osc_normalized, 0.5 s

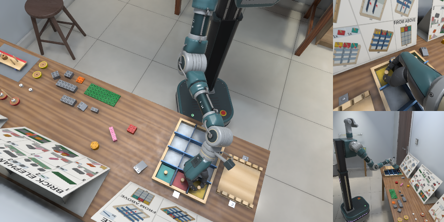R 691 -250 29, 47 16 -86, 25 -97 -5, 5, tips 15 32 124, 16 59 126, 6 45 63, -10 43 56, -22 41 51. Base. Camera 816 -410 901, -46 7 -89, 9 100 3

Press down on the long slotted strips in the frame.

[0.002, -0.005, 0.000, 0.000, 0.000, 0.000, 0.75, -0.002, -0.022, 0.000, -0.007, 0.040, 0.000, 0.000, 0.000, 0.013, 0.001, -0.008, 0.013, 0.004, -0.013, 0.019, 0.000, 0.000, 0.000]
